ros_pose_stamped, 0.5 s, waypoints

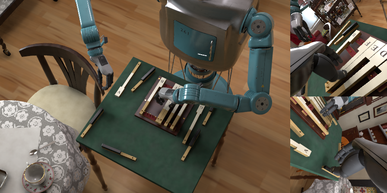R 481 -262 923, 40 -2 -91, 32 94 12, 22, tips 15 28 125, 21 65 126, 4 65 125. L 403 7 855, 6 -4 -100, 3 100 -4, 24, tips 16 -28 124, 21 -67 125, 4 -67 124. Base. Camera 1136 395 2406, -40 -27 -87, -50 87 -4
right_pose: {position: {x: 0.4805, y: -0.2622, z: 0.9233}, orientation: {x: 0.169, y: 0.964, z: 0.024, w: 0.206}}
right_gripper: {position: 0.0220}
right_thumb: {thumb_x: 0.0152, thumb_y: 0.0283, thumb_z: 0.1245}
right_index: {index_x: 0.0211, index_y: 0.0655, index_z: 0.1255}
right_middle: {middle_x: 0.0037, middle_y: 0.0652, middle_z: 0.1250}
left_pose: {position: {x: 0.4030, y: 0.0070, z: 0.8554}, orientation: {x: 0.016, y: 0.999, z: -0.022, w: 0.029}}
left_gripper: {position: 0.0240}
left_thumb: {thumb_x: 0.0158, thumb_y: -0.0279, thumb_z: 0.1238}
left_index: {index_x: 0.0211, index_y: -0.0668, index_z: 0.1252}
left_middle: {middle_x: 0.0044, middle_y: -0.0670, middle_z: 0.1237}
base: {forward: 0.0000, left: 0.0000, turn_left: 0.000}

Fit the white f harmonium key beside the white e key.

right_pose: {position: {x: 0.4806, y: -0.2621, z: 0.9233}, orientation: {x: 0.169, y: 0.964, z: 0.024, w: 0.206}}
right_gripper: {position: 0.0216}
right_thumb: {thumb_x: 0.0157, thumb_y: 0.0292, thumb_z: 0.1240}
right_index: {index_x: 0.0210, index_y: 0.0658, index_z: 0.1248}
left_pose: {position: {x: 0.4030, y: 0.0070, z: 0.8554}, orientation: {x: 0.016, y: 0.999, z: -0.021, w: 0.029}}
left_gripper: {position: 0.0136}
left_thumb: {thumb_x: 0.0144, thumb_y: -0.0338, thumb_z: 0.1249}
left_index: {index_x: 0.0211, index_y: -0.0621, index_z: 0.1252}
left_middle: {middle_x: 0.0044, middle_y: -0.0610, middle_z: 0.1248}
